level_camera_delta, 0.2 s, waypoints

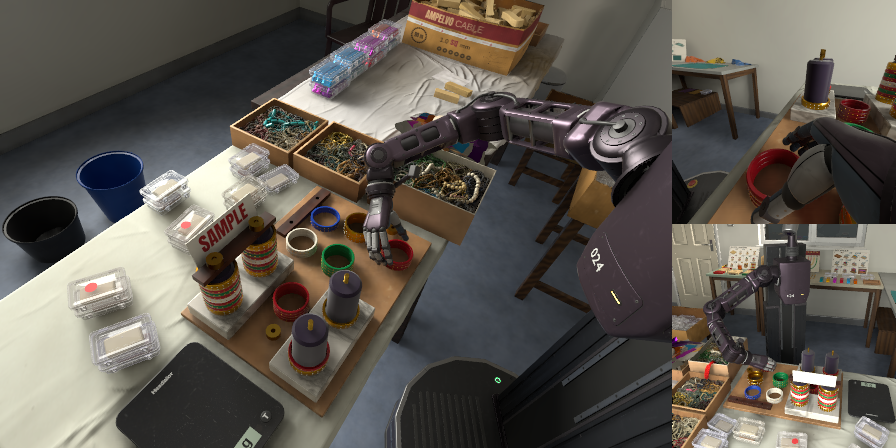R 182 650 537, 51 76 -40, -54 -8 -84, 78, tips 13 -6 105, 18 84 105, 3 84 105, -11 85 102, -23 83 88. Base. Camera 693, 6 73 68, 100 -8 0

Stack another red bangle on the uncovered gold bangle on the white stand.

R500500500500500500488t502509500i500500500m500492500r500500500l500502500 B500500500
